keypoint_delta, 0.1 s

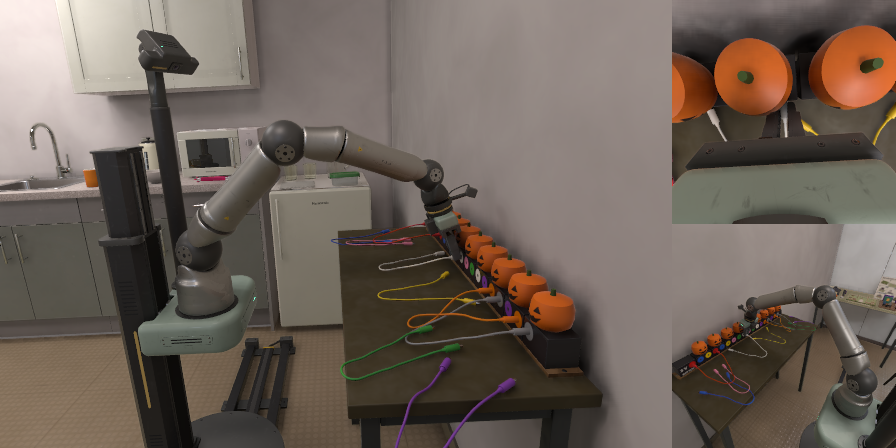R 294 367 1006, 33 94 0, 1 0 -100, 9. Base. Camera 418, -1 26 97, 100 5 0

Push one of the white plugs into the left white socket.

R498500501502500490502500508 B500500500
